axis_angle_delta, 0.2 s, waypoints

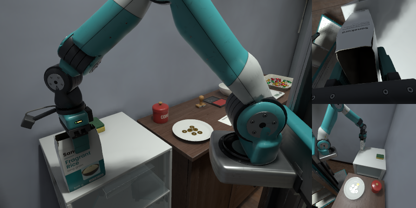R 681 -88 1018, 0 0 -100, 70 -71 0, 47. Camera 402 343 1343, 12 -90 -42, -99 -12 -2

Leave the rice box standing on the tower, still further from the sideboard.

position: 0.0 0.0 -0.1; rotation: -0.60 0.27 -0.75 0.2; gripper: 8.7
